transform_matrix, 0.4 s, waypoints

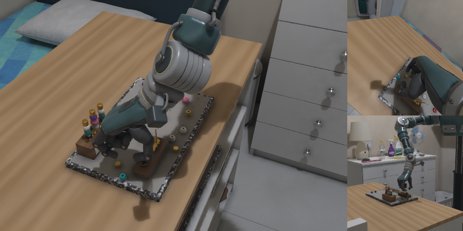R 547 68 71, -7 12 -99, 96 28 -3, 17, tips 17 25 107, 17 69 108, 6 43 74, -10 41 66, -22 39 59. Base. Camera 276 401 571, 33 -66 -68, -90 -45 -1
matrix: -0.271 0.960 -0.065 0.547 0.953 0.278 0.121 0.068 0.135 -0.029 -0.990 0.071; gripper: 0.017; thumb: 0.017 0.025 0.107; index: 0.017 0.069 0.108; middle: 0.006 0.043 0.074; ring: -0.010 0.041 0.066; little: -0.022 0.039 0.059
base: 0.000 0.000 0.000

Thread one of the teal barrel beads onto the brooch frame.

matrix: -0.090 0.996 0.002 0.552 0.996 0.090 0.003 0.075 0.003 0.002 -1.000 0.034; thumb: 0.017 0.024 0.107; middle: 0.006 0.044 0.073; ring: -0.010 0.040 0.065; little: -0.021 0.039 0.058
base: 0.000 -0.001 -0.001
